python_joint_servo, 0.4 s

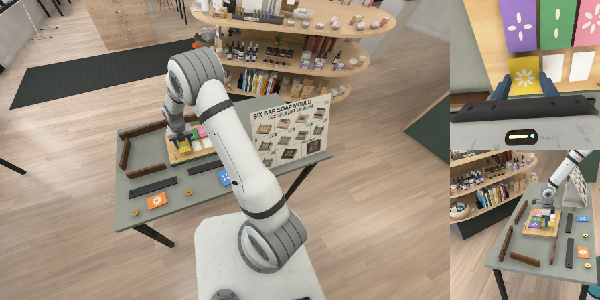R joints -26 44 97 0 38 17, 567 250 880, 0 0 -100, 17 -99 0, 55. Torso joints 540. Base. Camera -4 137 1563, 59 -11 -80, -18 -98 0
arm.servo_j([-0.458, 0.773, 1.700, -0.003, 0.669, 0.293])
arm.gripper.move(0.055)
torso.move(0.540)
base.move(0.000, 0.000, 0.000)

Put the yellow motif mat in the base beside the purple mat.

arm.servo_j([-0.458, 0.807, 1.696, -0.003, 0.639, 0.294])
arm.gripper.move(0.045)
